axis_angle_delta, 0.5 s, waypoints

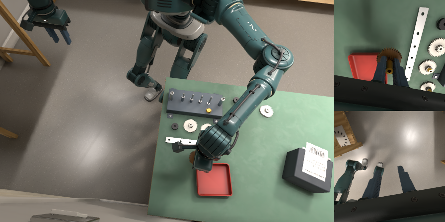R 460 -172 162, 1 0 -100, 48 -88 1, 37. L 494 490 80, 0 -1 -100, -92 -38 0, 15. Base. Camera 680 460 735, -36 -22 -91, -60 80 5

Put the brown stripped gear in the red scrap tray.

right position: 0.0 0.0 0.0
left position: 1.4 8.7 -1.8; rotation: 0.03 -0.01 1.00 7.7; gripper: 1.0
base: 0.0 0.0 0.0
